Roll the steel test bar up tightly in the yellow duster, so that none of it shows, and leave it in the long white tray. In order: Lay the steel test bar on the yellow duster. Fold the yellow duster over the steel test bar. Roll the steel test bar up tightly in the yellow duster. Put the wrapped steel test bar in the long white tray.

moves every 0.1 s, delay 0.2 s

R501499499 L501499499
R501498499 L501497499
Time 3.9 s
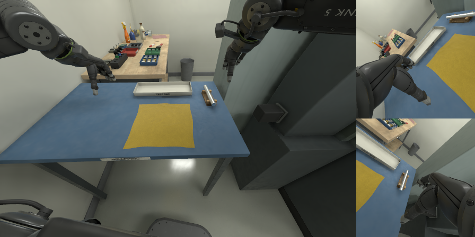C545 R546544353500600500517500599080t513490603i518589604m503590605r489590602l476588586e592503271 L440552347500600500483500401081t513510603i518411604m503410605r489410602l476412586e387518266

R501493499e500494501 L501493499e501493501
R501486498e500487501 L501486498e500486501
R501478498e500479501 L500478498e500478501
R501472498e499474501 L500471498e501473501
R501466498e498472501 L500465499e502469500
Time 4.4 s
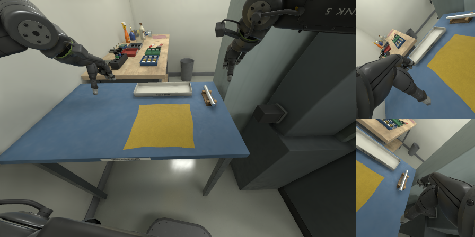C545 R546544353500600500517500599080t513490603i518589604m503590605r489590602l476588586e592503271 L440552347500600500483500401081t513510603i518411604m503410605r489410602l476412586e387518266

R501467499e498472501 L501466499e502469501
R501469499e499473501 L501469499e502470501
R501472499e499473501 L501472498e501472501
R501473499e500474501 L501474498e500473501
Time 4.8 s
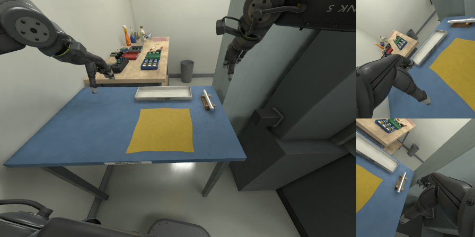C545 R546543353500600500517500599080t513490603i518589604m503590605r489590602l476588586e591502271 L439550347500600500483500401081t513510603i518411604m503410605r489410602l476412586e388517266

R500473498e500473501 L501473498e500472501
R500471498e500472501 L501471499e501471501
R501471498e500472501 L501470499e501470501
R501471499e500472501 L501470499e501470501
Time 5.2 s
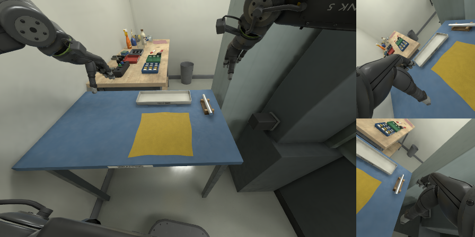C545 R546542353500600500517500599080t513490603i518589604m503590605r489590602l476588586e591501271 L439550347500600500483500401081t513510603i518411604m503410605r489410602l476412586e388516266

R501471499e500472501 L501471498e501471501
R501471499e499472501 L501471498e501471501
R501472498e500473501 L501472498e501472501
R501473498e500473501 L501473498e501472501
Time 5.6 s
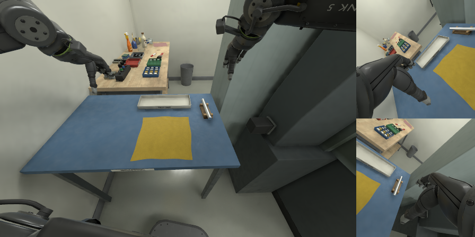C545 R546543353500600500517500599080t513490603i518589604m503590605r489590602l476588586e591502271 L440550347500600500483500401081t513510603i518411604m503410605r489410602l476412586e388517266

R501477498e501474501 L501477499e500474501
R501484499e501479502 L501483499e499480502
Le500487501
hold
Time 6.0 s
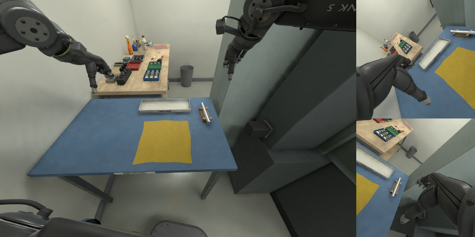C545 R546543353500600500517500599080t513490603i518589604m503590605r489590602l476588586e592501271 L440550347500600500483500401081t513510603i518411604m503410605r489410602l476412586e388516266

hold
hold
R501498498
hold
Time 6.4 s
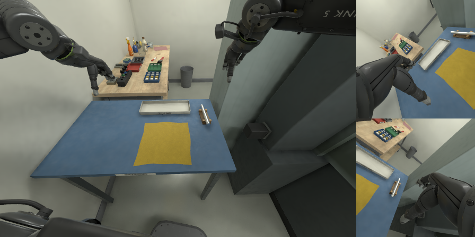C545 R546545353500600500517500599080t513490603i518589604m503590605r489590602l476588586e592503271 L440552347500600500483500401081t513510603i518411604m503410605r489410602l476412586e387518266

hold
B504501503
B513502508
B525503515
B536505522
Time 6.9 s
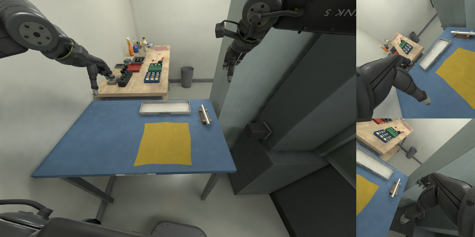C544 R546544353500600500517500599080t513490603i518589604m503590605r489590602l476588586e592503272 L440552347500600500483500401081t513510603i518411604m503410605r489410602l476412586e387518267

B544507528
B549508530
L499500500 B549508531
B546508529
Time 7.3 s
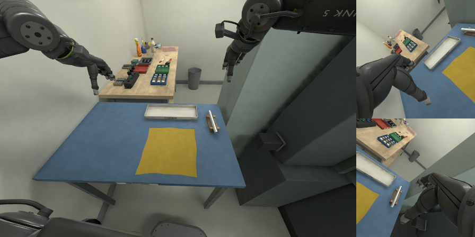C545 R546544354500600500517500599080t513490603i518589604m503590605r489590602l476588586e592503268 L440552347500600500483500401081t513510603i518411604m503410605r489410602l476412586e388518266

B541506526
B532505520
B521503513
B509501506
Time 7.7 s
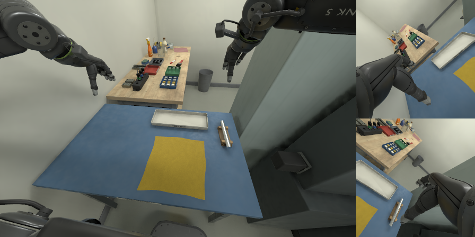C545 R546544352500600500517500599080t513490603i518589604m503590605r489590602l476588586e592503268 L440552346500600500483500401081t513510603i518411604m503410605r489410602l476412586e388518264

hold
hold
hold
hold
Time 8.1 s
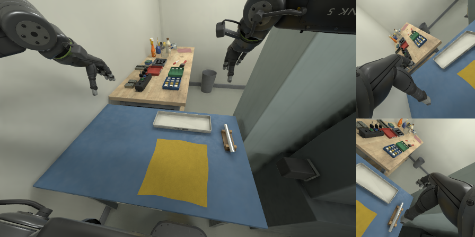C545 R546544352500600500517500599080t513490603i518589604m503590605r489590602l476588586e592502270 L440552346500600500483500401081t513510603i518411604m503410605r489410602l476412586e387518265

hold
hold
hold
hold
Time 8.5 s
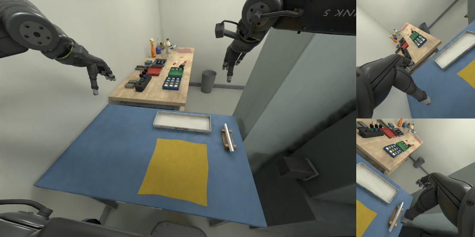C545 R546545353500600499517500599080t513490603i518589604m503590605r489590602l476588586e592503271 L440552347500600500483500401081t513510603i518411604m503410605r489410602l476412586e388518266

hold
hold
hold
hold
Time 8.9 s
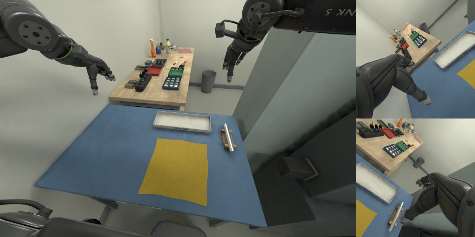C545 R546544353500600500517500599080t513490603i518589604m503590605r489590602l476588586e592503272 L440552347500600500483500401081t513510603i518411604m503410605r489410602l476412586e387518266

Lr500501500
Li501500500m501500500r500517501l501507503
Li502500500r501544490l503531505
Lm502500500r502553464l506551488
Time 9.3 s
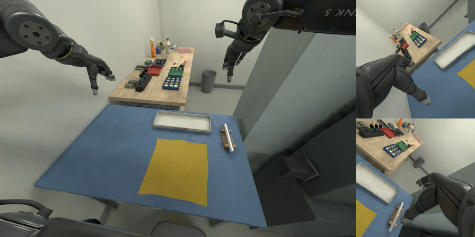C545 R546544353500600500517500599080t513490603i518589604m503590605r489590602l476588586e592503271 L440552347500600500483500401081t513510603i518411604m503410605r489411602l476412586e387518266

Lr502537457l505545464
Ll505522461
hold
Lr500500497
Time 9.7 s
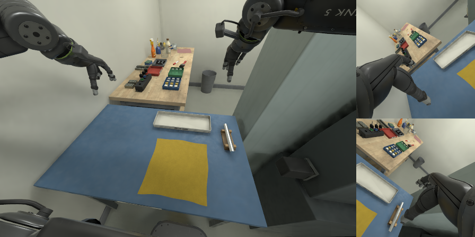C545 R546544353500600500517500599080t513490603i518589604m503590605r489590602l476588586e592503271 L440552347500600500483500401081t513510603i520411604m505410605r491467565l483467565e387518266

Lr500499496l500500498
Rr500499500 Ll500500499
Ri501500500m501500500r500483501l501493503 Lr500500498
Ri502500500r501456489l503469505 Lr500500499
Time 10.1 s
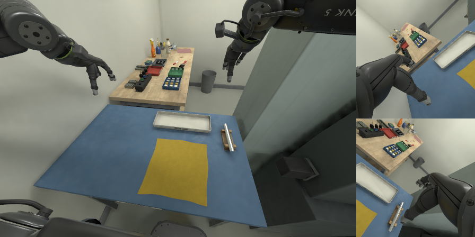C545 R546544353500600500517500599080t513490603i518589604m503590605r489590602l476588586e592503271 L440552347500600500483500401081t513511603i520411604m505410605r492467557l482467551e387518266

Rm502500500r502447464l506449488
Rr502465455l505455464
Rr501488466l505478461
hold
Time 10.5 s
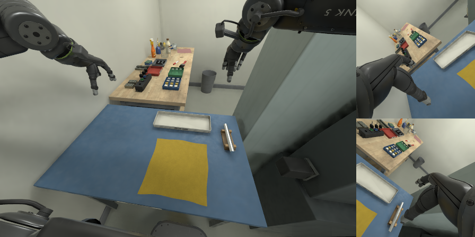C545 R546544353500600500517500599080t513490603i520589604m505590605r491538580l479543584e592503271 L440552347500600500483500401081t513511603i520411604m505410605r492467556l482467550e387518266

Rr500500496
R502502498500501500500t500502501i500495501m500497500l500500497 L501503498t500497501i500505501m500503500
R507514499500507500500t500508501i500489501m500492500 L500522494t500492501i500511501m500508500
R512529500499514500500t500511501i500486501m500488500l500500499 L499543489t500488501i500514501m500512500
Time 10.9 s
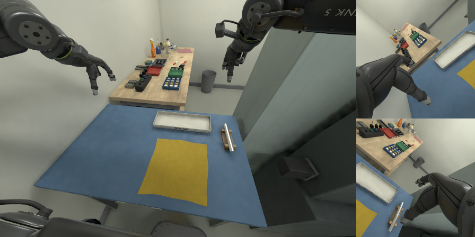C545 R546544353500600500517500599080t513489603i520589604m505590605r491534556l482533551e592503271 L440552347500600500483500401081t513511603i520411604m505411605r492467556l482467550e387518266

R516540501498520501500t500512501i500488500m500488500 L498560485t500488500i500512500m500512500
R517545502498522501500t500512500i500489500m500488500 L498567483t500489500i500511500m500512500
R517546502498523501500t500512500i500491500m500488500 L498570483t500488500i500511500m500512500
R518546501498523501500t500510500i500496500m500495500e493508513 L498570483t500493500i500504500m500512500
